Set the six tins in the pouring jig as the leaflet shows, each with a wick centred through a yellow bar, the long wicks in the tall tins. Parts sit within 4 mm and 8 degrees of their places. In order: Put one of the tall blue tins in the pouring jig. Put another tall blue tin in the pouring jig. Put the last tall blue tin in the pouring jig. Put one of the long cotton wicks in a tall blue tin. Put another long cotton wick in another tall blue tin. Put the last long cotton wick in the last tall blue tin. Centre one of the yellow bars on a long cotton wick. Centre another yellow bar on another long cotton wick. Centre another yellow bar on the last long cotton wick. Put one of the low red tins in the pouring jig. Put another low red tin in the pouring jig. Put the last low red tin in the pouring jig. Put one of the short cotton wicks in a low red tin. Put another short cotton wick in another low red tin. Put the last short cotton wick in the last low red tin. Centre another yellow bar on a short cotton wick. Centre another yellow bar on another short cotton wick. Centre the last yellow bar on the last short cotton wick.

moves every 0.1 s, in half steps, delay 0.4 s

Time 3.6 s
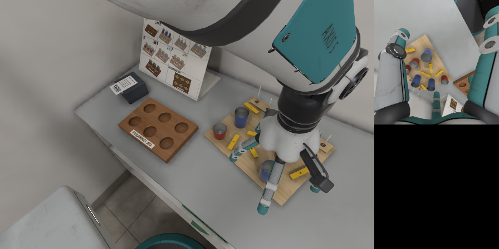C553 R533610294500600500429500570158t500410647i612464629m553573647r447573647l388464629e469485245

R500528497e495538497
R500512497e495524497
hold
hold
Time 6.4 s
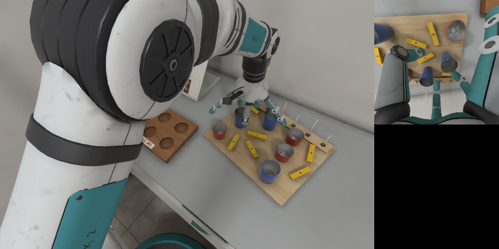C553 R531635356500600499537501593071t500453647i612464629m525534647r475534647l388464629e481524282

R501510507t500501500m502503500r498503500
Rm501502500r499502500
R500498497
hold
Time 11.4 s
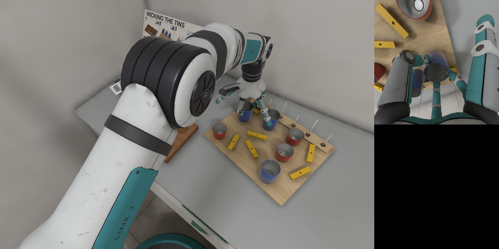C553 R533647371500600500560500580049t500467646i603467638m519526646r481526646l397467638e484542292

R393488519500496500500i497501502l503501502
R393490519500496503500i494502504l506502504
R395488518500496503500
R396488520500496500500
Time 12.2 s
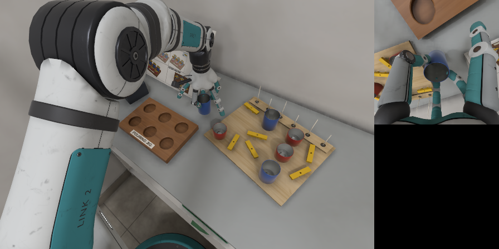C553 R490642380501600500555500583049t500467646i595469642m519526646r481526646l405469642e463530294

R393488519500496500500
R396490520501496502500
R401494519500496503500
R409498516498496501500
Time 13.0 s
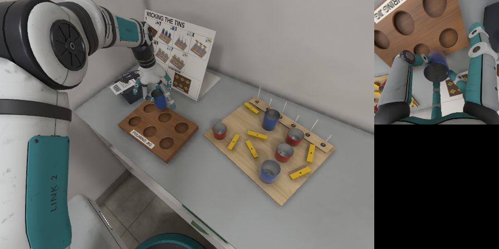C553 R445639389500600499550501587049t500467646i595469643m519526646r481526646l405469643e443531298

R492506499
R496500498
hold
hold
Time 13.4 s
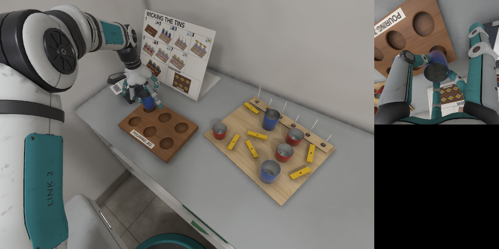C553 R435642391500600499548500588049t500467646i595469643m519526646r481526646l405469643e439533300

R500500497
hold
hold
hold
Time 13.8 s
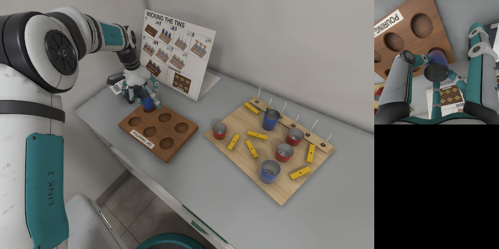C553 R435642392500600500548500588049t500467646i595469643m519526646r481526646l405469643e439534300

R499510496
R498522494
R498526494
R497520497
R500512497
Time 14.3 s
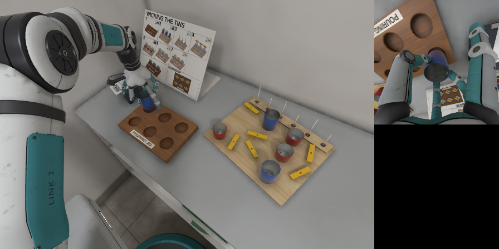C553 R435643392500600500548500588049t500467646i595469643m519526646r481526646l405469643e439534300

R500506497
hold
hold
hold
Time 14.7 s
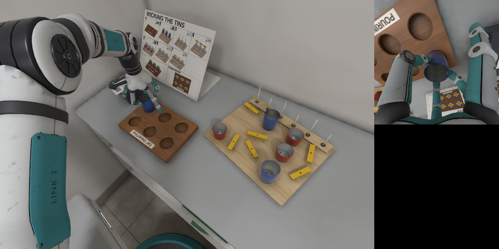C553 R434648391500600500548500588049t500467646i595469643m519526646r481526646l405469643e438536302

R500496497t500503499m499498499r502499499
Rt500501500m500499500r500499500
Rt500499500m500501500r500501500
Rt500499500m500501500r499501500
R500496497t500499500m501501500
R500490497t500499500m501501500r499501500
R503472495t500495500i501500499m503504500r497504500l499500499
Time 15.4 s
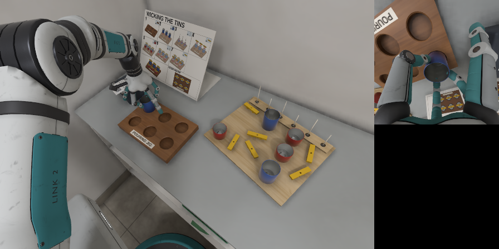C553 R435649391500600500548500588051t500466646i595469643m519527646r481526646l405469643e438537302

R511456488i509497494m503505500r496505500l491497494
R537458469i513496491m503504500l487496491
R563472447i512496491l488496491
R581484434500502500500t500499500i510496492l490496492
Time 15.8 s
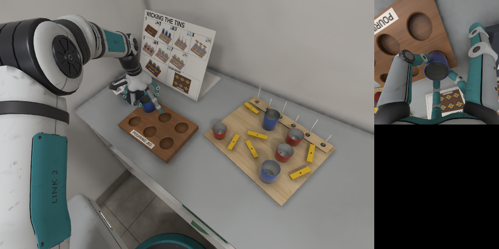C553 R435647391500600500548500588055t500464646i595470643m521529647r480528646l405469643e439535301

R587492432i507497494l493497494
R587494432499502498500
R585496431499502498500
R585496431500502500500i501500499l499500499
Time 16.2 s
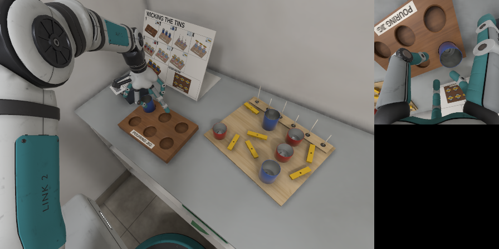C553 R447640382500600500549500587064t500460646i608465634m523533647r476532646l392465634e444525294

R587496429500502500500i501500499l499500499
R587494429
R587496432499502498500
R587496432499504498500
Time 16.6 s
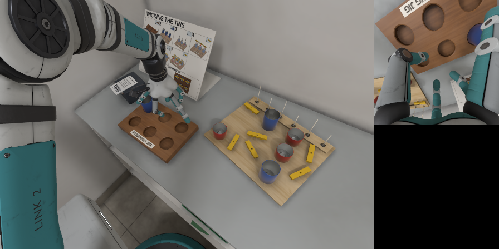C553 R466640368500600500550500587065t500460646i612463630m523533647r476532646l388463630e452517286

R585496431
R587496429500502500500
R587496429
R587496432499502498500
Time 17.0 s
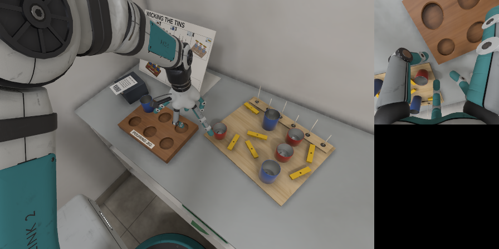C553 R485639353500600500551500586065t500460646i613463629m523533647r476532646l387463629e460511278

R585496431499502498500
R587496432
R587496432500502500500
R588498431499504498500
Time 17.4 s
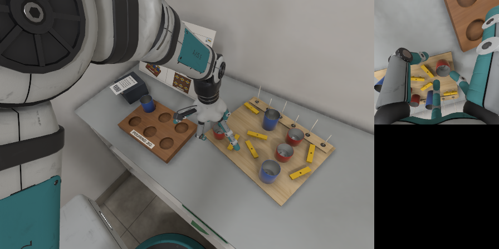C553 R504639338500600500552500585065t500460646i613463629m523533647r476532646l387463629e467509271

R585498431
R581500434
R573504441500502500500
R562510450
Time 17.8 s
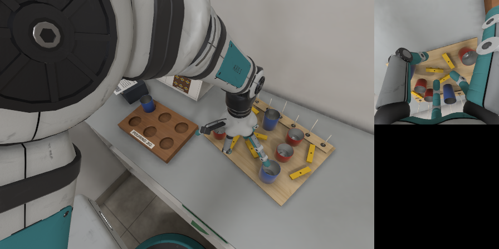C553 R523639324500600500554500584065t500460646i613463629m523533647r476532646l387463629e475508265

R549512459
R532514473500502497500
R517514483
R506510492
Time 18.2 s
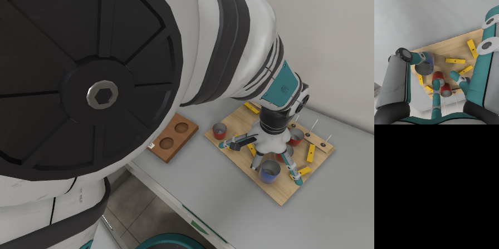C553 R539640312499600500555500584065t500460646i613463629m523533647r476532646l387463629e483509261

R502504496
R500500497500500500500
hold
hold
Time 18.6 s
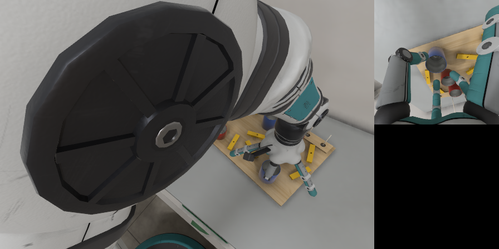C553 R544643308500600500556500583065t500460646i613463629m523533647r476532646l387463629e486511260

R499512498t500501500m499499500r501499500
R499526498t500502500m499498500
R499530498t500506499i495502504m497496499r503496499l505502504
R500526497t500501500i501500500m500499500r500500501l499500500
R500516497
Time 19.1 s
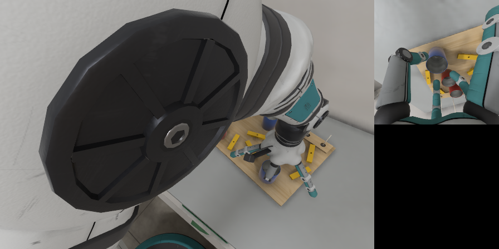C553 R544644308500600500556500583065t500460646i613463629m523533647r476532646l387463629e486512261

Rr499501501
R499500498
hold
hold
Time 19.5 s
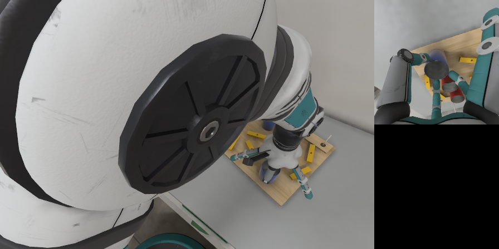C553 R544650308500600500556500583059t500463646i611464631m522530646r478531646l389464631e489514262

hold
Rt500503500m498497500r503496499
Rt500505500m497496500r504495499
hold
Rt500505500m497496500r503496500
Rt500505500m497496500r503497500
Rt500499500m499500500r503497500
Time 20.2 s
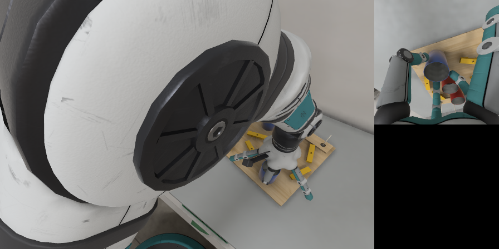C553 R544650308500600500556500583058t500463646i613463629m522530647r478530647l387463629e489515262

Rt500503499i499500501m498498499r501498499l501500501
Rt500506497i494502505m497496497r502497498l506502505
Rm497496498
R500496497t500507498i494502505m497495499r503496499l506502505
R497484500i494502505m497495499r503496499l506502505
R494464502i494502505l506502505
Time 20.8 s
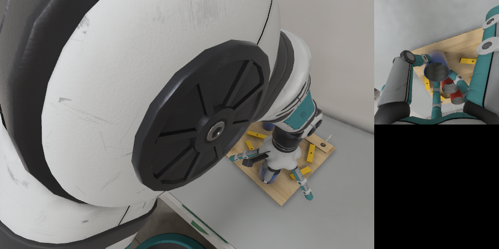C553 R544650308500600500556500583050t500466647i613463629m520527647r481526647l387463629e489514262

R476450515i494502504l506502504
R452446533500498500500i494502504r503496498l506502504
R430454551500496500500i494502504l506502504
R418468561500494500500i493502504l507502504
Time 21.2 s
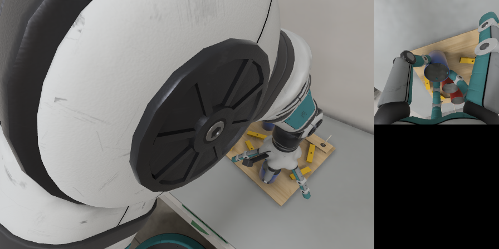C553 R544648308500600500556500583050t500468647i605466636m520527647r481526647l395466636e487513261

R414482565498494501500
R412490566500494503500
R412492566501494502500
R411492565
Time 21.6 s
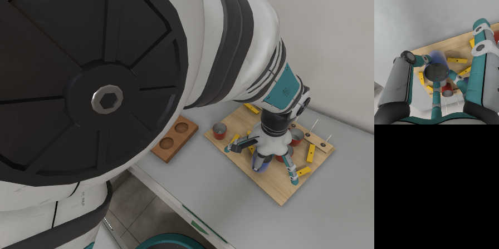C553 R532638317501600500554500584049t500467647i598468640m520527647r481526646l402468640e477507262

R411492565501496502500
R411494565501494502500
R411494565501494502500
R411494565501494502500
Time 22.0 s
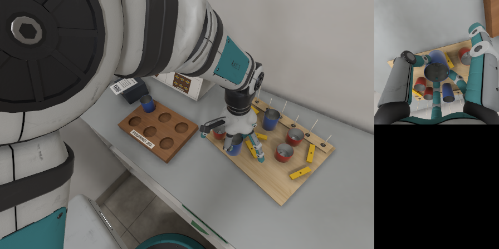C553 R513636331500600499550500586049t500467647i594469643m520527647r481526646l406469643e469507268

R411494565501494502500
R412494566500494500500
R412494564500496500500
R411494565501496502500
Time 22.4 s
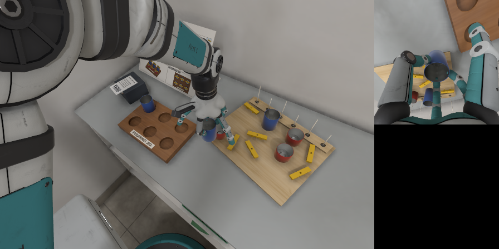C553 R493635346500600499547500588049t500467647i594469643m520527647r481526646l406469643e462509274

R414498562501494502500
R420506560503494500500
R430514551503496500500
R444522539501496502500
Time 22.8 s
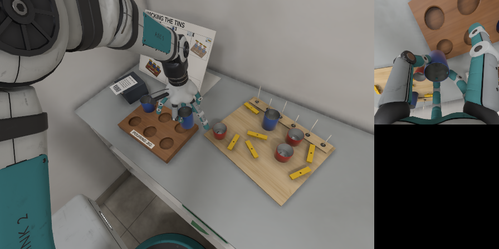C553 R474634361501600499544501590049t500467647i594469643m520527647r481526646l406469643e454513281

R462524527
R482524513
R493518504
hold
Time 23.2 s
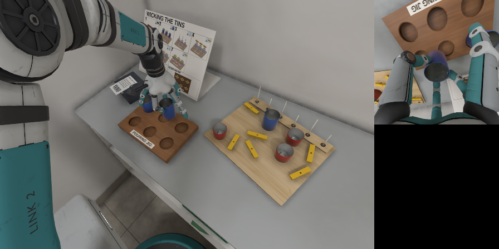C553 R457637373501600500541500591049t500467647i594469643m520527647r481526646l406469643e448519289

R499500498
hold
hold
hold
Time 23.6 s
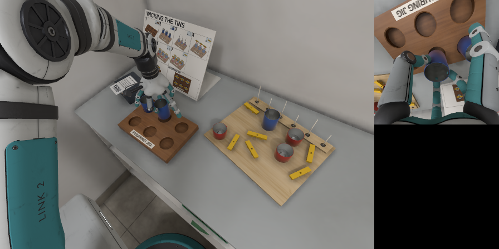C553 R453642377500600499540500592049t500467647i594469643m520527647r481526646l406469643e447522292

R499512496
R498526494
R498528494m496495498
R499522496
R500512497
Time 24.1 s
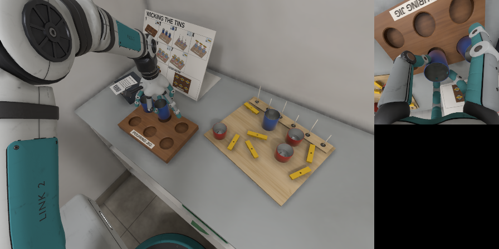C553 R453642377500600500540500592049t500467647i594469643m520527647r481526646l406469643e447523292

R500506497
hold
hold
hold
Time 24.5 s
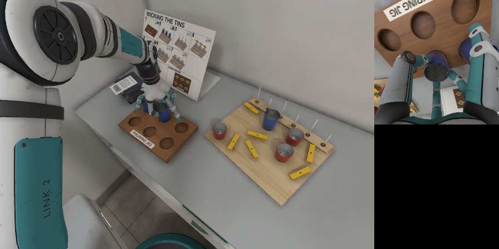C553 R453648376500600500540500592049t500468647i594469643m519527647r481526646l406469643e447525294

R500496497t500503499m498497499r502498499
Rt500501500m500499500r500499500
Rt500499500m500501500r500501500
Rm501501500r499501500
R500496497t500499500m501501500r499501500
R500490497t500499500m501501500r499501500
R502472496t500495500i501500499m503504500r497504500l499500499
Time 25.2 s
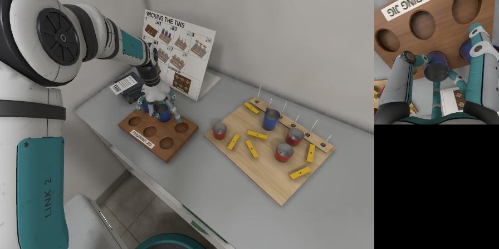C553 R453649376500600500540500592052t500466647i594469643m520528647r480527647l406469643e447525294

R509456495t500494500i510497494m503505500r497505500l490497494
R539460491500502500500i512496492r497504500l488496492
R572474486500506500500i512496492l488496492
R592486482500508500500i510497493m501501499r499501500l490497493
R599490481500510500500i507498494m500500499l493498494
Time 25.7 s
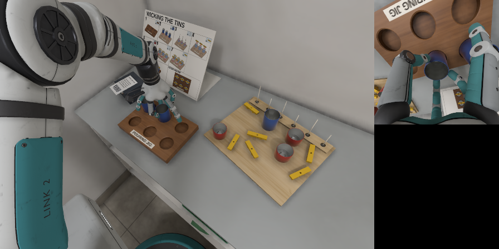C553 R453645376500600500540500592058t500463647i594469642m522530647r479529647l406469642e447523292

R604494480500510500500i505498495l495498495
R604496480502510499500i503499497l497499497
R602496482502512499500
R601494480499512498500
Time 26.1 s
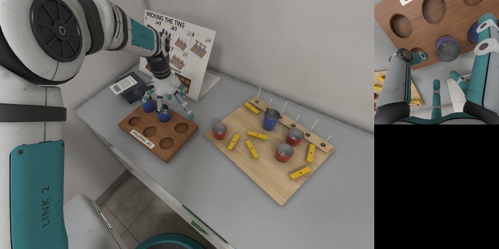C553 R469640374500600500544500590065t500460647i609465633m524533647r476532647l391465633e455521289

R601496480499510498500
R602496482500510500500
R604496480502510499500
R604496480502510499500
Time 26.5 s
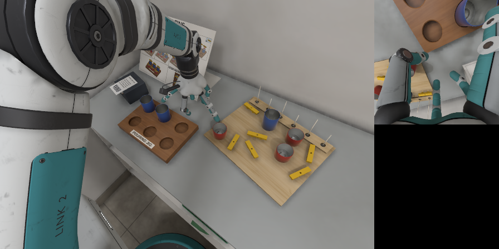C553 R492640370500600500551500586065t500460647i613463629m524533646r476533647l387463629e465522288

R601496480500510500500
R601496480499510498500
R602498482500512497500
R601498480502512499500
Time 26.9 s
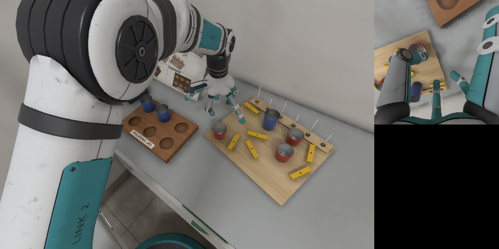C553 R514639367500600500558500582065t500460647i613463629m524533646r476533647l387463629e475527287

R594500481500510500500
R585504483500508500500
R571508487502506499500
R555510488502506499500
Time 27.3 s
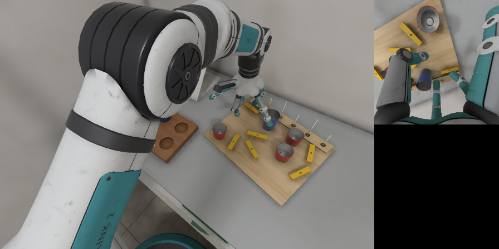C553 R536639363500600500564500577065t500460647i613463629m524533646r476533647l387463629e486534286

R536514490
R519514494499504498500
R509508498
R503502497
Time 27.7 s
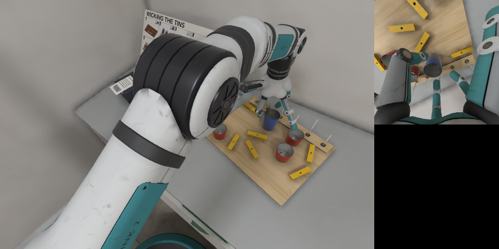C553 R554641360499600500569500573065t500460647i613463629m524533646r476533647l387463629e494543286

hold
hold
hold
R499512496t500502499r501499500
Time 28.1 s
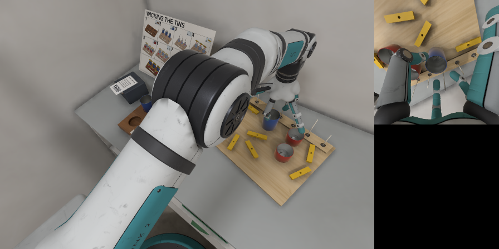C553 R558643360500600499570500571065t500460647i613463629m524533646r476533647l387463629e495546287

R499526496t500506498i497501503m498497499r503496499l503501503
R499528496t500502500i501500500m500499500r501499500l499500500
R499522496t500502500i500500501m499499500r501499500l500500501
R499512496t500498501i501500499l499500499
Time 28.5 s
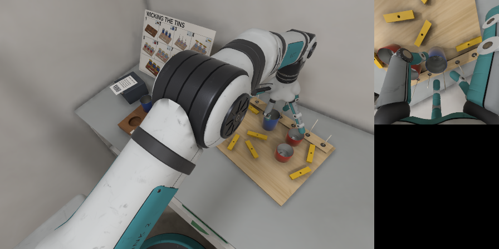C553 R558644360500600500570500571064t500460647i613463629m524533646r476532647l387463629e495546287

R500506497r500501500
hold
hold
hold
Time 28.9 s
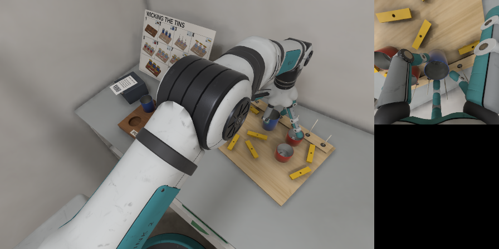C553 R558650359500600500570500571060t500463646i612464630m523531646r478531647l388464630e496549287

Rt500504500m499498500r502497500
Rt500505500m497495500r502496500
Rt500505500m495492500r502496500
Rt500505500m498497500r503496500
Rt500501500m500501500r503496500
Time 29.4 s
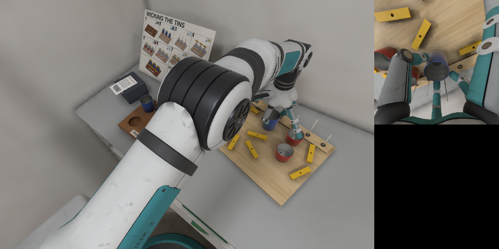C553 R558650359500600500570500571060t500462647i613464629m522531646r478531647l387464629e496549287

Rr503496500
Rt500504498i499500501m497496499r501498499l501500501
Rt500508497i494502505m496494498r502497498l506502505
hold
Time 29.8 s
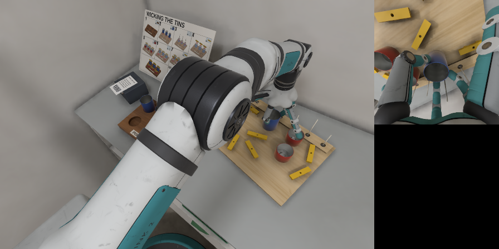C553 R558650359500600500570500571051t500467647i613464629m520527647r481527647l387464629e496549287

R497496497i494502505r502496498l506502505
R495484497t500506498i494502505l506502505
R487466498503500500500i494502505l506502505
R466454497503496500500i494502504l506502504
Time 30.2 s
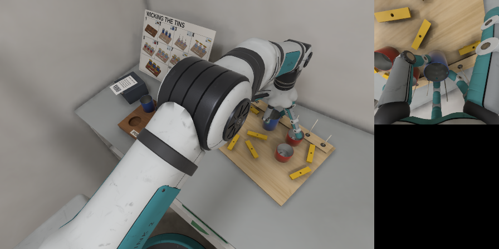C553 R558650359500600500570500571050t500468646i609465633m519527646r481527646l391465633e496549287

R436454499500492500500i494502504l506502504
R411460500500490500500i494502504l506502504
R396468501500490500500i494502504l506502504
R392474499500488500500
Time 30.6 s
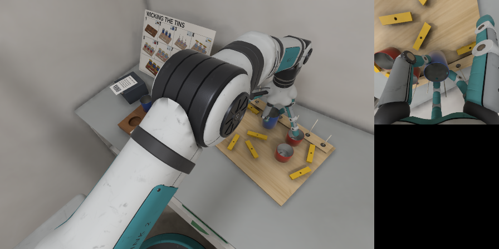C553 R554645359500600501569499572049t500468647i602467638m519527646r481527646l398467638e493543286

R391478501498488501500
R391480501498488501500
R392480499498488501500
R392480499501488502500
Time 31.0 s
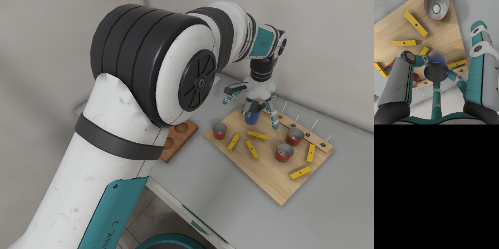C553 R533638360501600501563499577049t500468647i596469642m519527646r481527646l404469642e482528284

R391480501501488502500m498495499r501495499
R391484501500488500500
R389488499498488501500
R395496500500490503500
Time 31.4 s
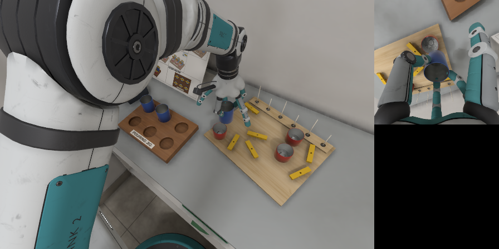C553 R509634360501600500556499583049t500468647i595470643m519527646r481527646l405469643e470518282

R403506500501490502500
R419522500500490500500
R442534499498492501500
R465538498500494503500
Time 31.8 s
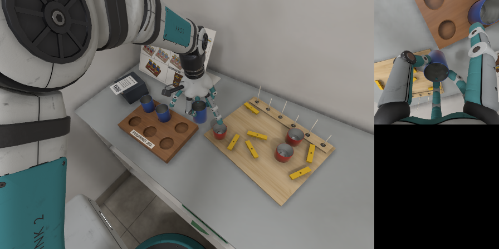C553 R485632361501600500549499587049t500468647i595470643m519527647r480526647l405469643e459512280

R485532497501496502500
R495520497
R499508496500498500500
hold
